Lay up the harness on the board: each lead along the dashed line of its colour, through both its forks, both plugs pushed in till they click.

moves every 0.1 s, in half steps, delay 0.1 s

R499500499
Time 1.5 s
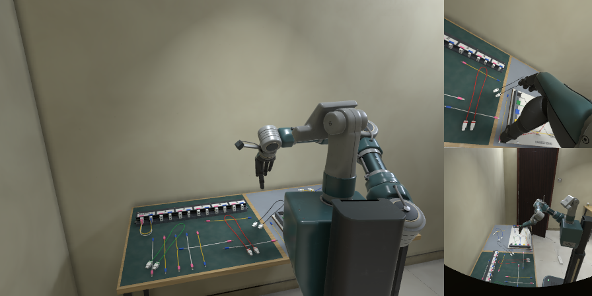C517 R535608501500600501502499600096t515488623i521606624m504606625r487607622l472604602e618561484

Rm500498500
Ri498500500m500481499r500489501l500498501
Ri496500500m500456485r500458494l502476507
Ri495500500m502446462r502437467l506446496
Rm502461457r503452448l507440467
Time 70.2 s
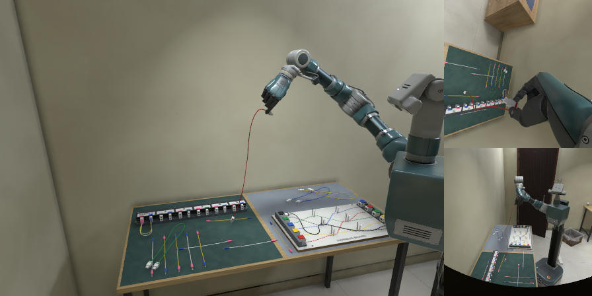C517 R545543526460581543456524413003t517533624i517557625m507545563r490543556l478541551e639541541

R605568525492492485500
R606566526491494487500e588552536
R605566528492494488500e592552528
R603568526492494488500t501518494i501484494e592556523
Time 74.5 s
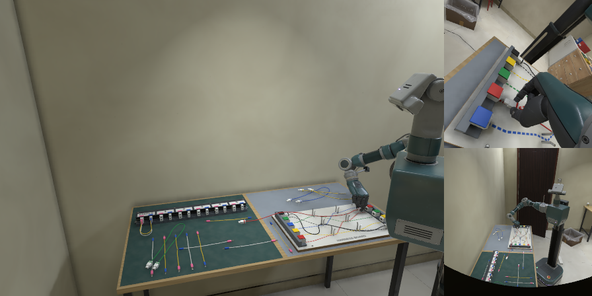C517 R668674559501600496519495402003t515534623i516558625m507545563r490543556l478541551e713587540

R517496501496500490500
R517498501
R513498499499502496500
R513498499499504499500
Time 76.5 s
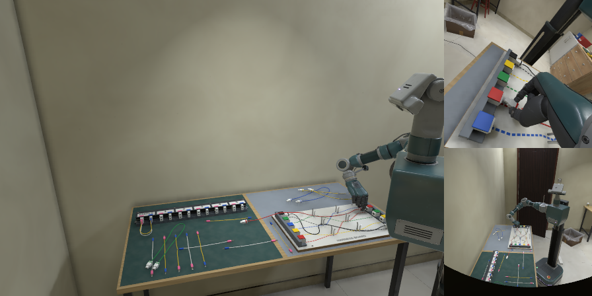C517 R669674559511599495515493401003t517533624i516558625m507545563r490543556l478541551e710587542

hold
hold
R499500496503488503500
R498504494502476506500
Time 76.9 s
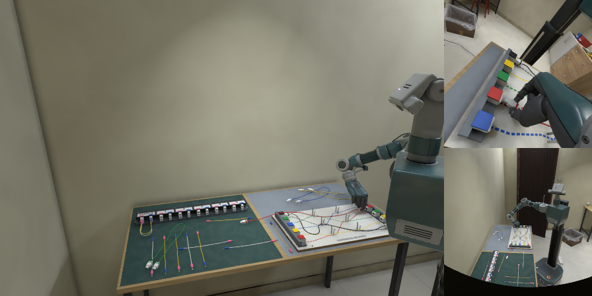C517 R669674559511599495515493401003t517533624i516558625m507545563r490543556l478541551e710587542

R498508494502470509500t501517494
R496510496502472509500
R497510497500480506500
R500508497t501513496i502487495
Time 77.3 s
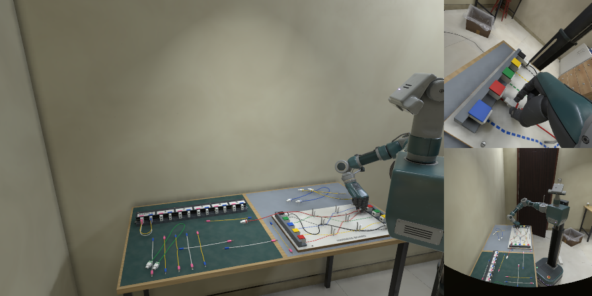C517 R668676559506600498534496406003t516534624i516558625m507545563r490543556l478541551e710587542

R500504497500498500500t501504499i501495499
R500502497t500499500i500501500
Rt500499500i500501500
Rt500498500i499501500
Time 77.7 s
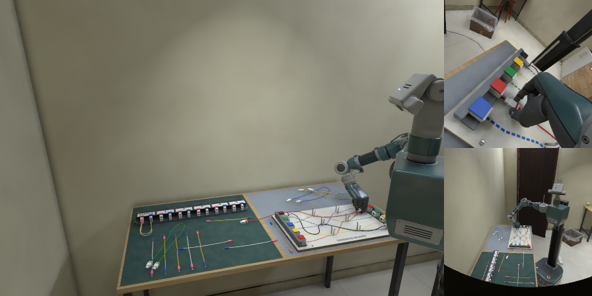C517 R668677559506600498536496407006t516532624i516560626m507545563r490543556l478541551e709587543

Ri500502500
hold
Rm500500501
R500498497501502501500i500502500m500501503r500499502l500499501
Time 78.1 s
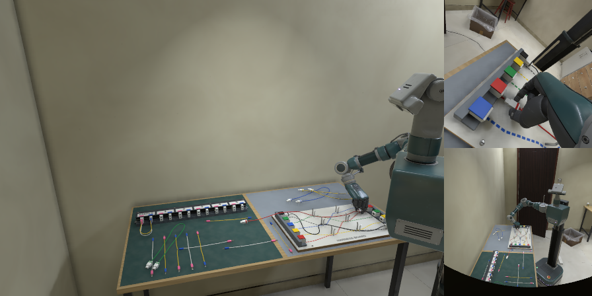C517 R668677559506600498536496407008t516531624i516562626m507545563r490543556l478541551e709587543

R500498497501508504500t499500500m500499506r500498506l500498505
R501500499502516506500m500498508r500498504l500499504
R503502497502518509500r500498506l501499506
R503500497502518509500m499500502r500499505
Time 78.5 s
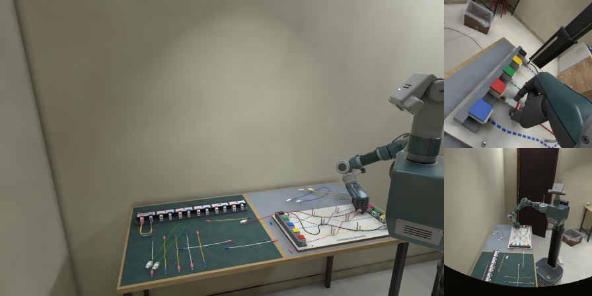C517 R668677559504600499531498405008t515530624i516563626m507544569r490541560l478540554e710587542

R502500496502512506500m499500502l501499504
Rm500500502r500500502l500500502
Ri499500500m500500502
hold
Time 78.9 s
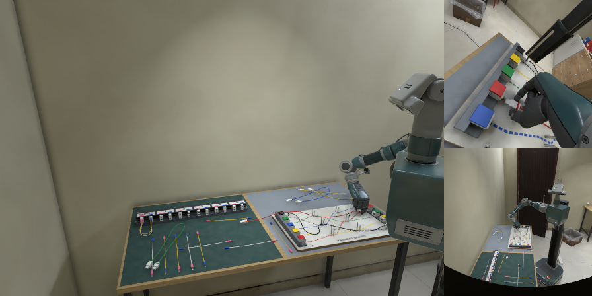C517 R668677558500600500523500403008t515530624i516563626m506543573r490540565l479539559e713587540

Rt500504500i500495500m500500501
hold
Rt500504500i501494500
Rt500502500i501495499
Rt501509497i502489496m500500498r500500499l501500498
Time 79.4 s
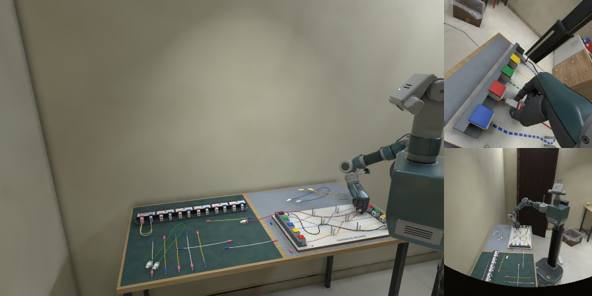C517 R668677558500600500523500403004t515533624i516560626m506543574r490540566l478539560e713587540

R500502500t502516494i503483493m500500497r500500497
Rt502518493i503482492m500500497l501500497
Rt502518494i503482493m500500497r500500497
Rm500500497r500500497l501500497
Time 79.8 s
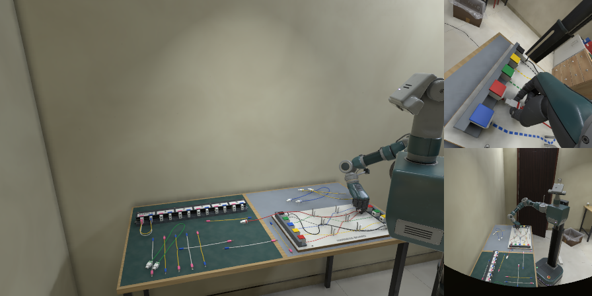C517 R668678559500600500523500403002t515534624i516558625m506544571r490540563l479539557e713587540

Rm500500497r500500497
R500496497m500500497r500500497l500500498
R500492497m500500497r500501497l500500498
R500488500497502500500
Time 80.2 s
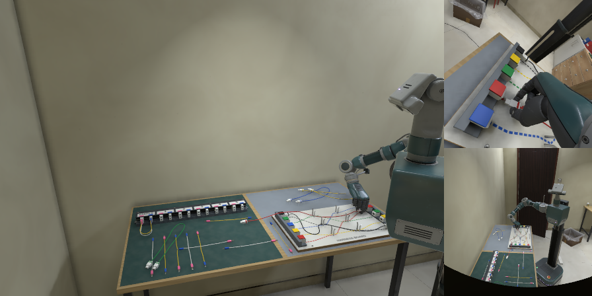C517 R668677559500600500523500403002t515534624i517558625m506544568r490540560l479539554e713587540

R499484501493506498500m500500497r500501498l500501498
R499486501492506499500
R499488499
Rm500501498r499501499l500501499
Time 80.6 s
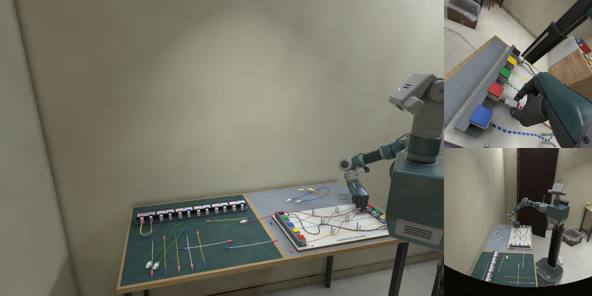C517 R668675559500600495520496402002t515534624i517558625m507544564r490541557l479540552e713587540

R500496497
hold
Rt503518494r500502499l500501500
hold
R500498497500500494500
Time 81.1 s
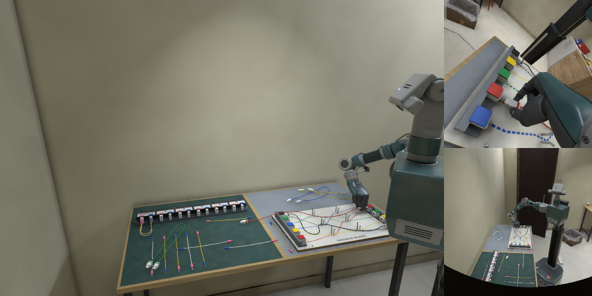C517 R668674559500600495520495402002t515534624i517558626m507545562r490542556l478541551e713587540

R504500496507502475500
R507502496511504458500
R506502498511504467500
R507500499505502485500
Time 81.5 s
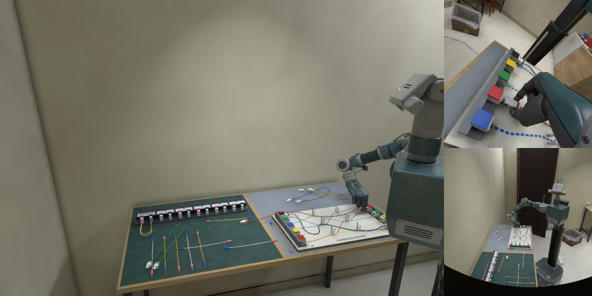C517 R670674559515599499518496402002t516534624i517559626m507545562r490543556l478542551e710587542

R510500499
R513498499
R511498501500504500500
R510498499500506500500
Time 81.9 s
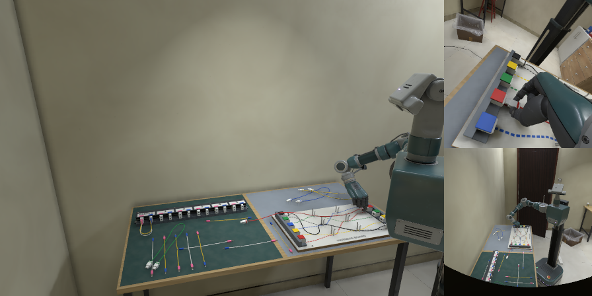C517 R671675559521598501517497401002t516534624i517559626m507545562r490543556l478542551e709587543

R511500501500508500500
R511500501500506500500
hold
Rt506517494
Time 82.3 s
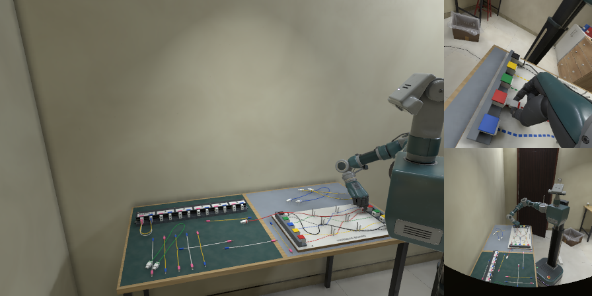C517 R672675560521598500513497401002t514535624i516559626m507545562r490543556l478542551e710587542

hold
hold
R507500499500498497500
R507500499500496497500
hold
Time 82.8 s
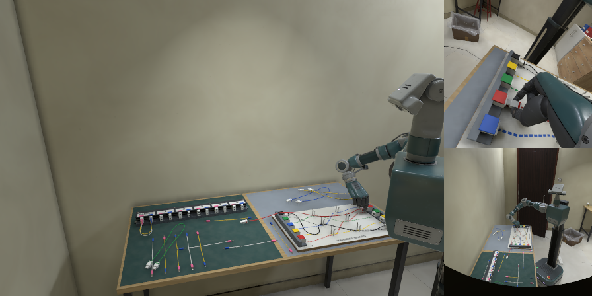C517 R672675560521598500513497401002t513535624i516559626m507545562r490543556l478542551e710587542

Rt508517494
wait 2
R500500497500498497500
R493500495499496496500
R488500495
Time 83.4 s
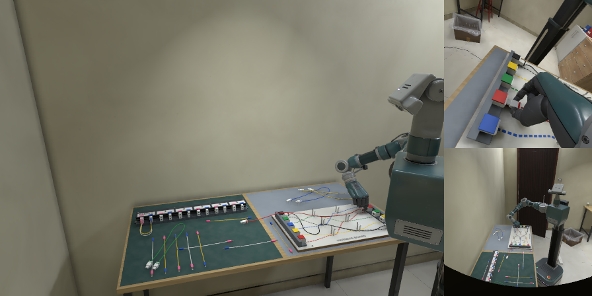C517 R672675560522598500515497401002t514535624i517559626m507545562r490543556l478542551e709587543

R488498495
R489498494
R490498495
Rt501518494
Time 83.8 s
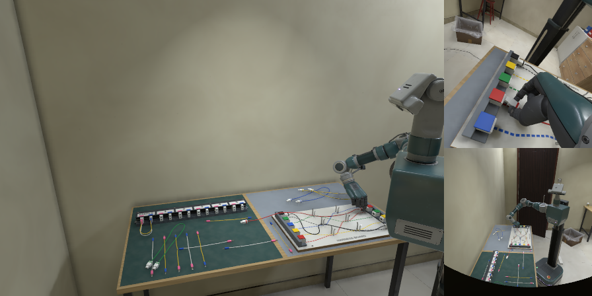C517 R670675559523597500516496401002t519534624i517559626m507545562r490543556l478542551e707588544

hold
hold
R499502496498486504500t500517494
R498504494497472508500
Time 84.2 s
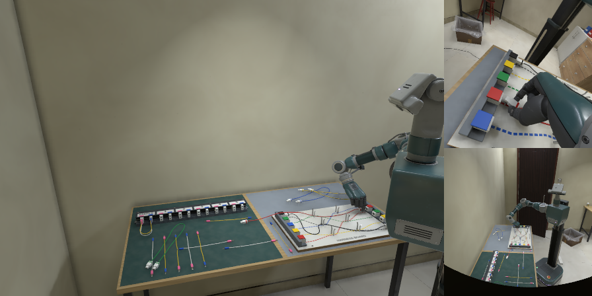C517 R669675559523597500516496401002t519535624i517559626m507545562r490543556l478542551e707588544

R495508494495464510500
R496510496497466508500
R497510497498478504500
R499508496499490501500t500513496i502486495
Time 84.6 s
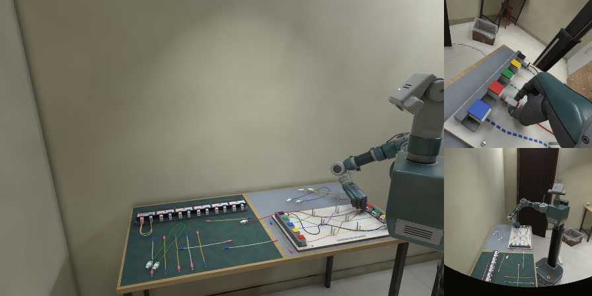C517 R668676559518598501537495407002t519535624i517559626m507545562r490543556l478542551e705588545

Rt500504499i500495499
R500502497t500499500i500501500
Rt500499500i500501500
Rt500498500i500501499
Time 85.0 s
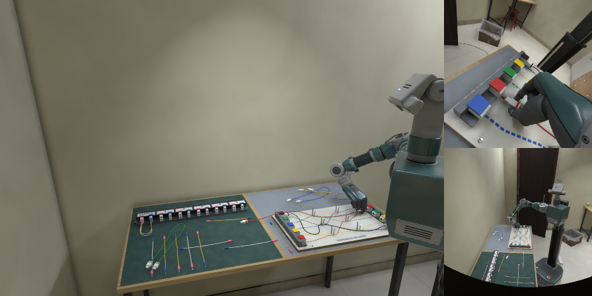C517 R668677559517599501541494409004t519534624i516560626m507545562r490543556l478542551e704588545

Rt500497500i500501499
Rt500496500
Ri500501500
R501500499501502501500t500495501
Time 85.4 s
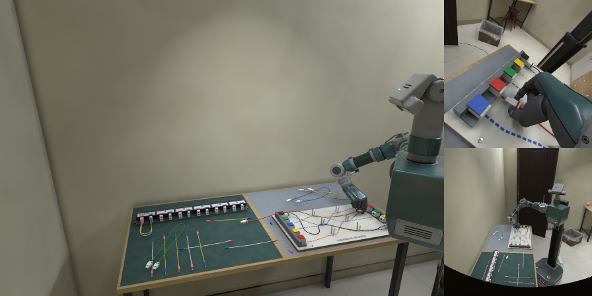C517 R668678558517599501541494409005t519533623i517563625m507545562r490543556l478542551e704588545

R501500499501512510500
R504500499500522518500t500495501
R507498499500526524500t499495501
R507498499500526524500t499495501
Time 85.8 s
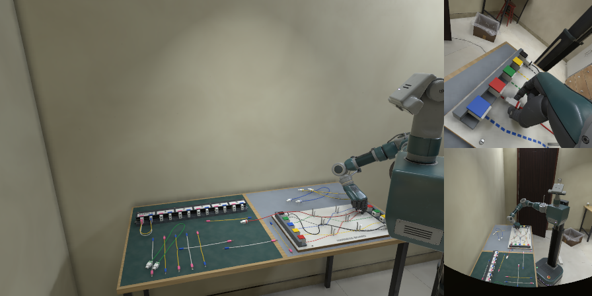C517 R668678558511599501534497406007t519532624i516563626m507545562r490543556l478542551e707588544

R504498499500518516500e525500480
Rt500501500
Rt501503500
hold
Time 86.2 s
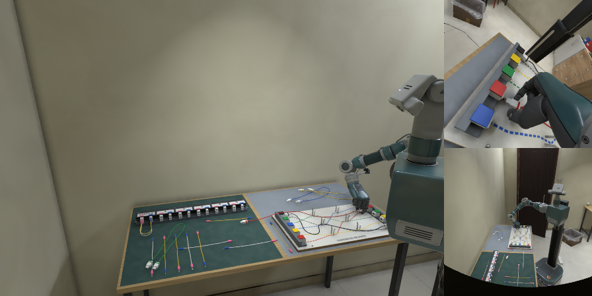C517 R668677559500600500523500403011t518528624i517563626m507545562r490543556l478542551e713587540

Rt496502500i499497500m500499512r500497510l501497509
R500500497t496504500i499495500
R500502497t497505500i500495500r500498508
Rt499505500i500494500
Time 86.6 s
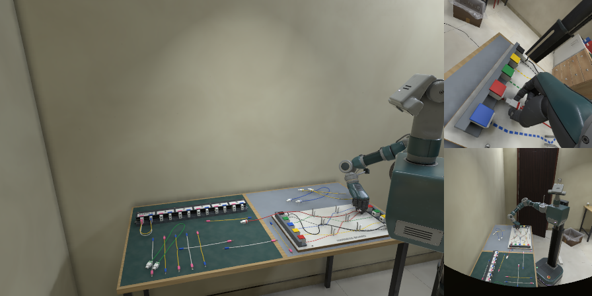C517 R668677559500600500523500403006t516531624i516561626m507543572r490540564l479539558e713587540

Rt500503499i501495499
Rt501510497i502489496m500500498r500501498l500501498
Rt502517494i503483493m500500497r500500497l501500497
Rt502519493i503481492m500500497r500500497l501500497
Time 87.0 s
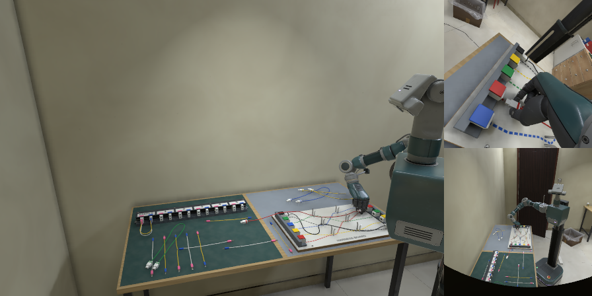C517 R668677558500600500523500403004t515533625i516559626m507544574r490540566l479539560e713587540

Rt502520493i503481492m500500497r500500497l501501497
Rt502519493m500500497r500500497l501500497
Rm500500497r500500497l500500498
Rm500500497r500500497l500500498
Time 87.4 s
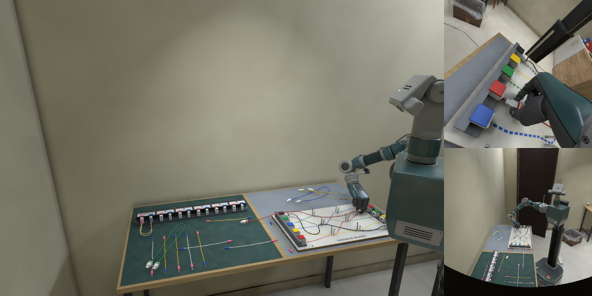C517 R668678559500600500523500403002t515534624i516558625m507544570r490540561l479540555e713587540

R499500499
R499496499m500500497r500501498l500501498
R499490499
R500486500494504500500m500500497r500501498l500501498
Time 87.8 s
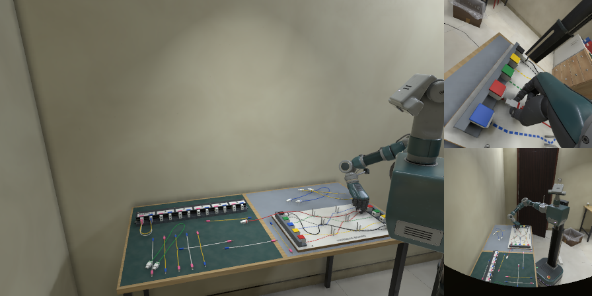C517 R668677559500600500523500403002t515534624i516558625m507544566r490540558l479540553e713587540

R500484500490506498500
R499488501
R500490500497502500500m500501499r499501499l500501499
hold
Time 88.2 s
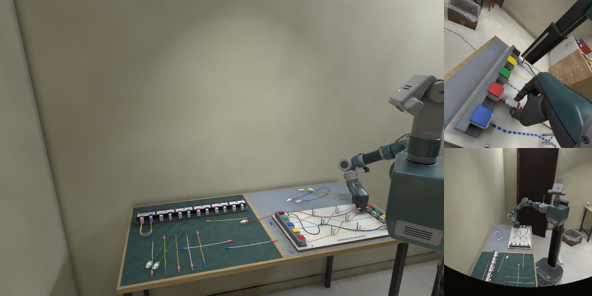C517 R668675559501600496520496402002t515534624i516558625m507544564r490541557l478541551e712587540

hold
hold
R503498497507496478500
R509500498512494460500
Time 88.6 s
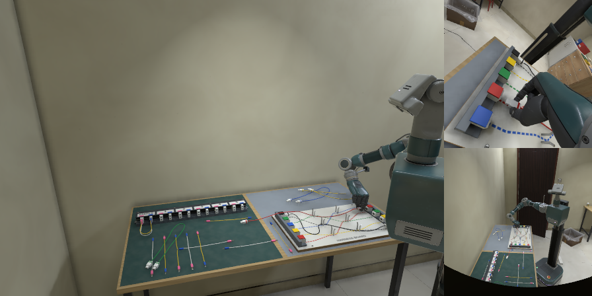C517 R668674559500600495520495402003t515534624i516558625m507545563r490542556l478542551e713587540

R509500498509496465500
R510500499
R513498499
R513498499
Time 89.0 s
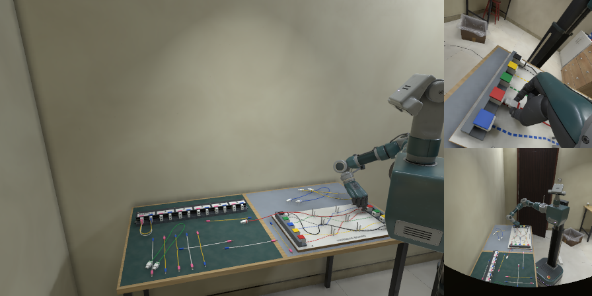C517 R670674559520598500521496402003t515534624i516558625m507545563r490542556l478542551e709588543

R510498499500502500500
R510500499501506499500
R511500501501508499500
R511500501500506500500
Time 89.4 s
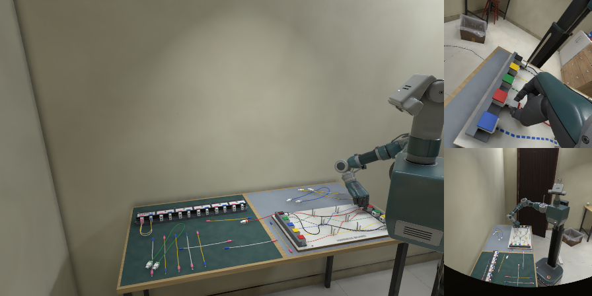C517 R672674560520598500520496402003t514534624i516558626m507545563r490542556l478542551e710588542

R510500499500504500500t505518494r500501500
hold
hold
R507500499500498497500
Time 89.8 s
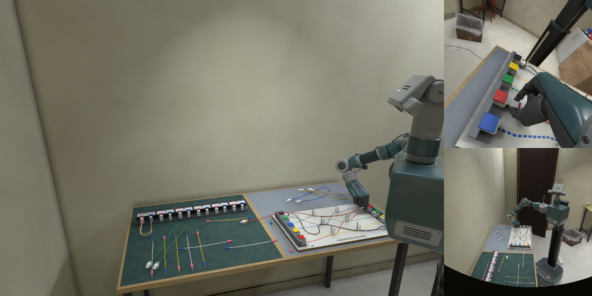C517 R672674560520598500517496401002t513535624i516559626m507545563r490543556l478542551e710588542

R507502499500496494500
hold
Rt507518494
R507500499500500497500
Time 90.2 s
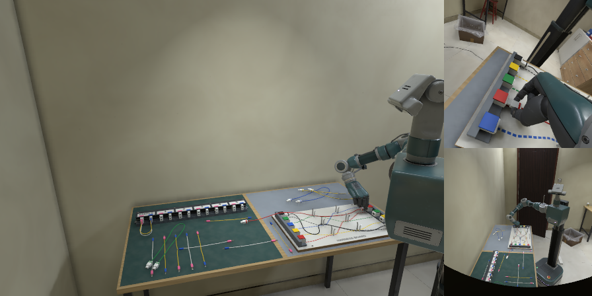C517 R672674560521598500518496402002t513535624i516559626m507545563r490543556l478542550e709588542

hold
hold
R502500496501498501500
R495500494501496501500
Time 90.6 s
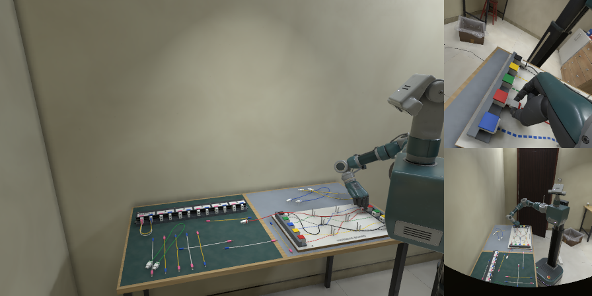C517 R672674560522598500518496402002t514535624i516559626m507545563r490543556l478542550e709588543

R491500492
R489500494
R489500494
R490498495
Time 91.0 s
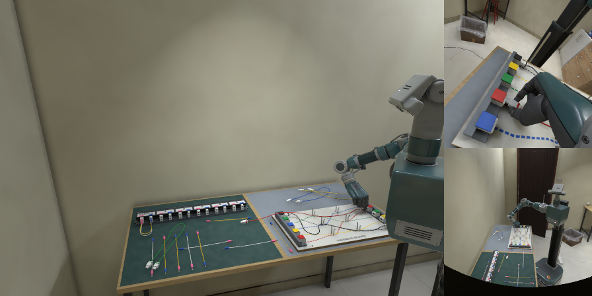C517 R671675559522598501520496402003t518534624i516558625m507545563r490543556l478542550e709588543

hold
Rt501519493i503482493
hold
hold
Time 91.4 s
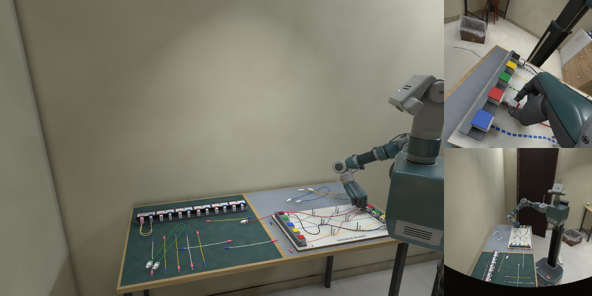C517 R670675559522598501520496402003t518534624i516558625m507545563r490543556l478542550e708588543

R499502496501490504500
R498506494501480507500
R496510493501474510500
R495510494499476508500
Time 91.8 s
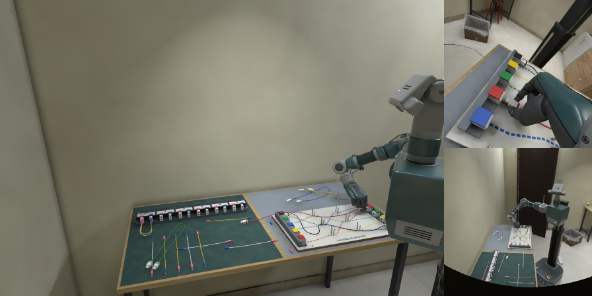C517 R669675559519598502526497404003t518534624i516558625m507545563r490543556l478542550e708588543

R497510497500484506500t500519493
R499508499t500514495i503486495
R500506497t500505499i501495499
Rt501499500i500501500
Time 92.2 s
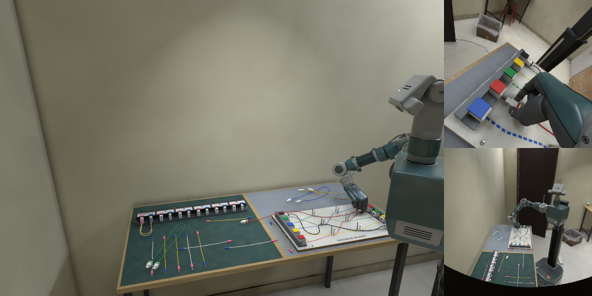C517 R668677559515599504538498407003t517534624i516558625m507545563r490543556l478542550e707588544

hold
Rt500498500i499501499
Rt500497500i499501499
Rt500496500i500502499
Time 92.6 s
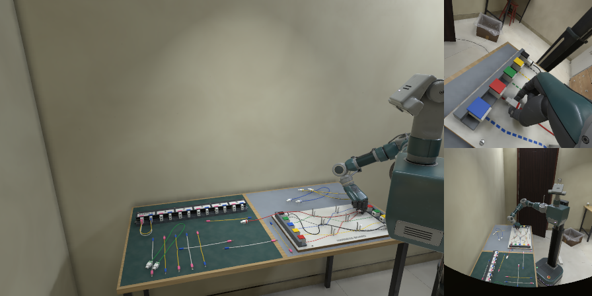C517 R668678558515599504538498407005t518533624i516561626m507545563r490543556l478542550e707588544

Ri500501500
R500500497500502503500t500495501
R501500499498508510500
R501500499496516517500t500495501
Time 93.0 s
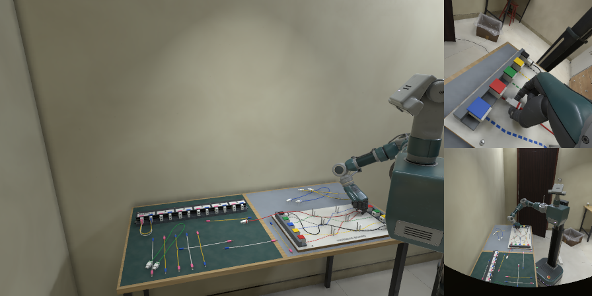C517 R668678558514599504538498407007t518532624i515563625m507545563r490543556l478542550e707588544

R503500500496522520500t500495501
R503498500496522520500
R500498500499514514500
R499500499500506506500
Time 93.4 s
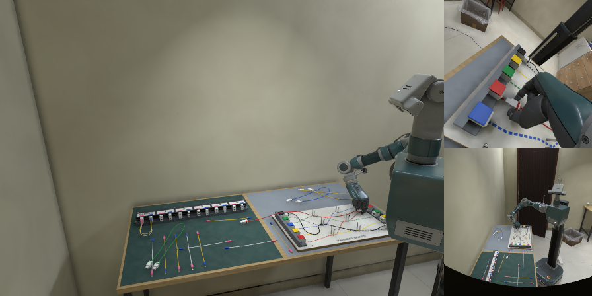C517 R668678558502600500526500403011t518528624i515563625m507545563r490543556l478542550e712587541

hold
Rt500501500
hold
Rt496506500i500495500m499498512r500497510l501497509
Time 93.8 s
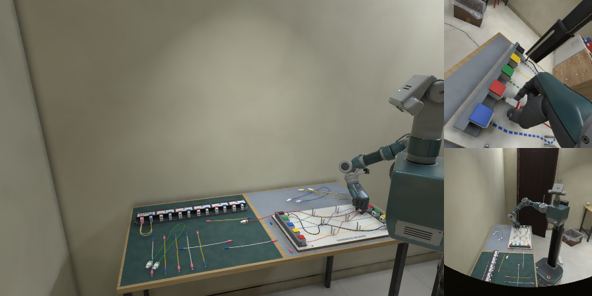C517 R668678558500600500523500403012t519527625i515563625m507545563r490543556l478542550e713587540

hold
R500502497t497506500i501494500r500499508
Rt499506500i501494500
Rt500508498i501493498m500500499r500501500
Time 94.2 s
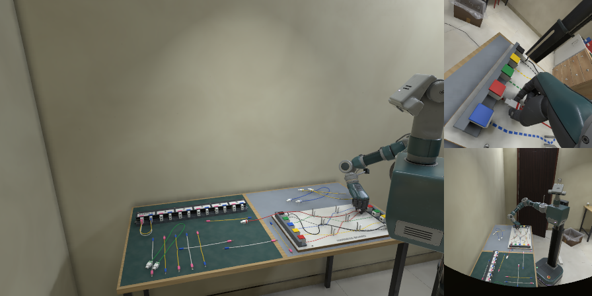C517 R668677559500600500523500403005t516531625i516559626m506543574r490540565l479539559e713587540

R500502497499500501500t500515495i502487495m500500497r500500497l500500498
Rt501520492i503482492l501500497
Rm500500497r500500497
R502502496t501521493i503481493m500500497r500500497l501501497
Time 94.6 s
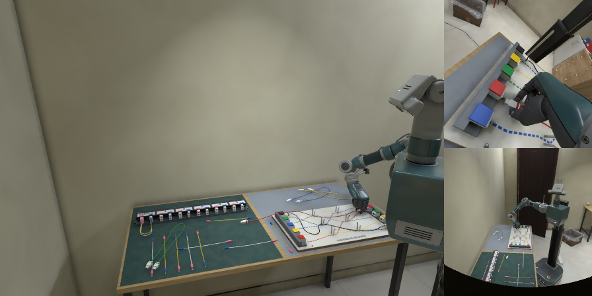C517 R668677559499600500523500403003t516533625i516558626m506543573r490540564l479539558e713587540

Rm500500497r500500497
Rm500500497r500500497l500500498
Rt502521493m500500497r500501497l500500498
R500498497
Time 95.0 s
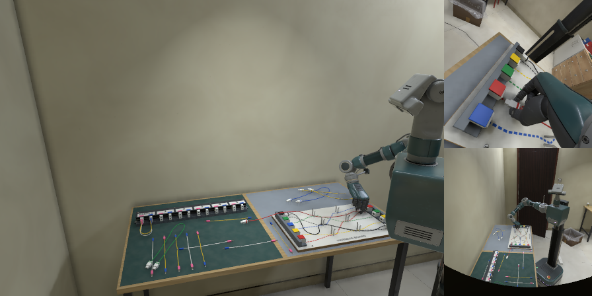C517 R668677558499600500523500403002t516533625i516557626m506544569r490540560l479540555e713587540

R500494497m500500497r500501498l500501498
R501488499499502499500
R501484501493506498500i504481492m500500497r500501498
R499486501490506498500
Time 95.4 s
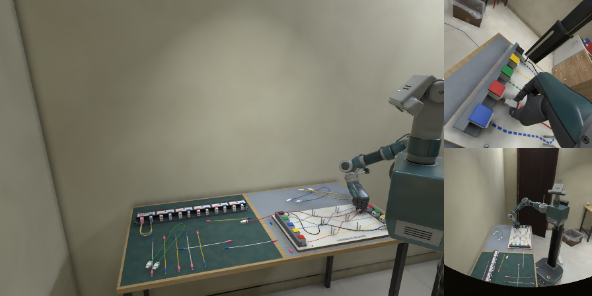C517 R668677558500600499523499403002t516533625i516557626m506544565r490541558l479540552e713587540

R499490501m500501498r499501499l500501499
R499492499
hold
Rt506520493i499481491r500501499
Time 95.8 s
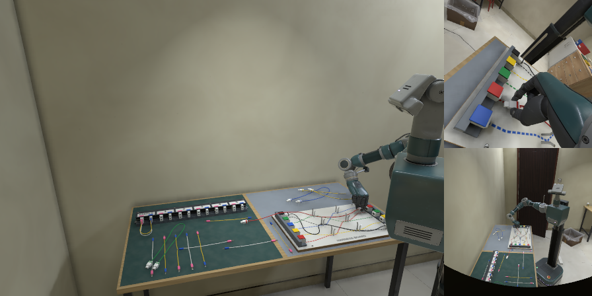C517 R668674559500600495520495402002t513534624i521557626m506545563r490542556l478541551e712587540

hold
Rt508520493
R500500497501504499500
R499504496505522490500
